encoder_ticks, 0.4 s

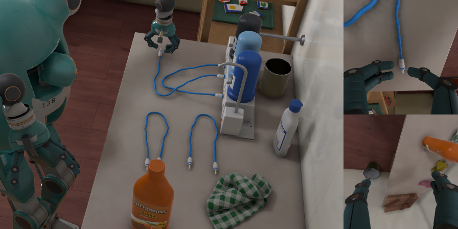R joints 55 101 -16 138 96 -93 20, 345 -335 285, 41 -12 -90, 74 62 25, 126, tips 0 -75 146, 12 74 147, -12 74 147. L joints 19 115 -47 118 93 -53 35, 253 529 37, -4 11 -99, -97 -24 1, 25, tips 0 22 129, 12 -21 131, -12 -21 130. Torso joints 485. Camera 861 -944 1309, -24 66 -71, 90 43 9
2670,3202,1863,3613,3144,995,2276,126,0,-75,146,12,74,147,-12,74,147,2262,3361,1514,3395,3101,1448,2450,25,0,22,129,12,-21,131,-12,-21,130,485

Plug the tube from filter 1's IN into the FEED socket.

2670,3202,1863,3613,3144,994,2276,126,0,-75,146,12,74,147,-12,74,147,2253,3334,1511,3390,3067,1449,2478,25,0,22,129,12,-21,131,-12,-21,130,485
